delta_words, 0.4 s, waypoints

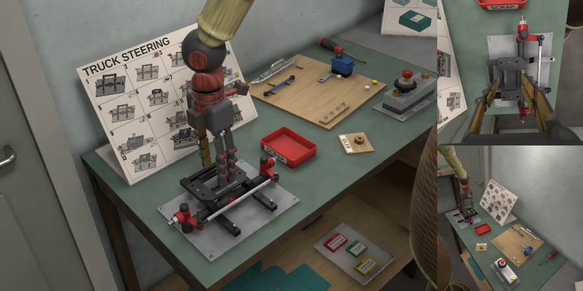R -52 647 767, 1 100 0, 62 0 -78, 58. Base. Camera 1621, -4 61 79, 100 7 0

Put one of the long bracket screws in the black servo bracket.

R right 44 up 53 away 40 cw 3 close 37 B500500500
